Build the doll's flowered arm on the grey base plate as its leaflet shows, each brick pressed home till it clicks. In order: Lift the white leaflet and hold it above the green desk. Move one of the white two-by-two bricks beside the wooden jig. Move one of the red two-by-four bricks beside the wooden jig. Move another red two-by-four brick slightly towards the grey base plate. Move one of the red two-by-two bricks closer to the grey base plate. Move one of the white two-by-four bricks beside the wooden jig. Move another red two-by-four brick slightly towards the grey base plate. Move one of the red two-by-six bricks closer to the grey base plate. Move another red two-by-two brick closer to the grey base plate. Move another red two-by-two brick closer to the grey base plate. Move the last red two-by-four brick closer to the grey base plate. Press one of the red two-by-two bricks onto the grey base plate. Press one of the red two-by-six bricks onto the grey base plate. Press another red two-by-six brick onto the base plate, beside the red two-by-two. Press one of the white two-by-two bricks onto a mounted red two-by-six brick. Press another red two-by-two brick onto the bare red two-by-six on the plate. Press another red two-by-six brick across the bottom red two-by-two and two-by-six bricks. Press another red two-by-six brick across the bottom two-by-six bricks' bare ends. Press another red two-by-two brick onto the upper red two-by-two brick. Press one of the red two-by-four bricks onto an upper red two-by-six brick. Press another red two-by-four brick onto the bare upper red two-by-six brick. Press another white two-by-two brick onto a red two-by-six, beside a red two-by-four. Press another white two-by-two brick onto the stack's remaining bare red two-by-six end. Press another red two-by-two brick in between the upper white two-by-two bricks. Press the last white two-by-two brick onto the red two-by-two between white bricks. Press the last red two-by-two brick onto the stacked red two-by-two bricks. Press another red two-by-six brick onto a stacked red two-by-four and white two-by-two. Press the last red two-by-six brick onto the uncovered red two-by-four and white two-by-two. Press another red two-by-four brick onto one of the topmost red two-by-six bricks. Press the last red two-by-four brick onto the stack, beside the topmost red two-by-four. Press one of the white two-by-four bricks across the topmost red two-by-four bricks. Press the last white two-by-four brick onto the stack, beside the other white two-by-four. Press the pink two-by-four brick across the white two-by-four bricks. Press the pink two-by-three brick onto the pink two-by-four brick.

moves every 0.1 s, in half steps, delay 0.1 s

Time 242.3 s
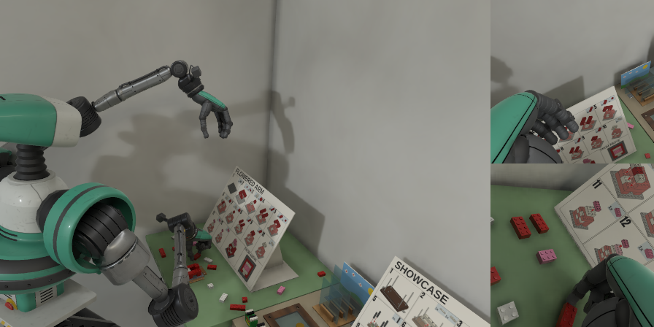C522 R464718550500600501553499585017t515523624i515565625m507544573r490540565l479540558e461681445 L481595537505594465409490460045t515483624i521423625m504423625r487423622l472420609e380584533

Rm500500497r500500497
R500500500m500500497r500500497l500500498
R501486498500504500500m500500497r500500497l500500498
R500466496500510500500
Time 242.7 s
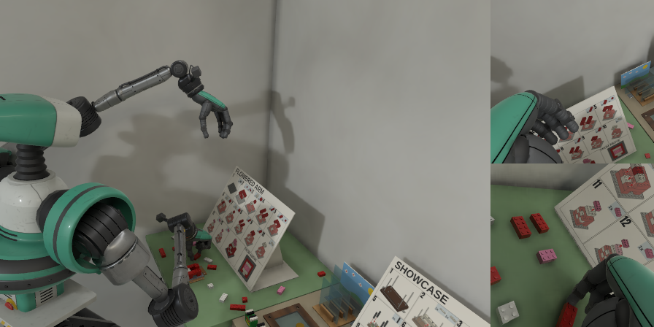C522 R464717550500600500554500584016t515523624i515565625m507544569r490540561l479540555e461681445 L481595537505593465409490460045t515483624i521423625m504423625r487423622l472420609e380584533

R500450477500528500500t501513497m500500497r500501497l500501498
R498446452500544500500
R496466432500550500500i502489497m500500497r500501498l500501498
R495488427498548499500
